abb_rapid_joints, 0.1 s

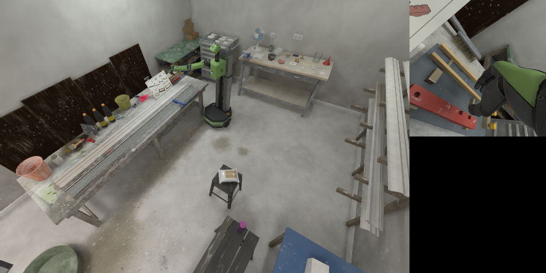R joints 38 57 42 -84 37, 355 -757 832, -43 -3 -90, 10 -100 -1, 38, tips 15 20 125, 21 73 126, 4 73 125, -12 74 122. Torso joints 599. Base. Camera 1765 1653 2388, -42 -49 -76, -73 68 -4
MoveAbsJ [37.7,57.1,41.7,-83.8,37.1], vmax, fine, tool0;
g_MoveTo 37.7;
Set_thumb [14.6,20.3,124.6];
Set_index [20.7,72.9,125.7];
Set_middle [4.3,73.2,124.9];
Set_ring [-12.2,73.6,121.9];
Set_torso [598.8];
Set_base [0.0,0.0,0.0];

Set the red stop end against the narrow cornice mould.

MoveAbsJ [37.4,57.2,42.0,-83.9,37.3], vmax, fine, tool0;
Set_thumb [14.7,19.6,124.6];
Set_index [20.6,73.7,125.7];
Set_ring [-12.2,73.7,121.9];
Set_base [-2.3,0.0,0.1];
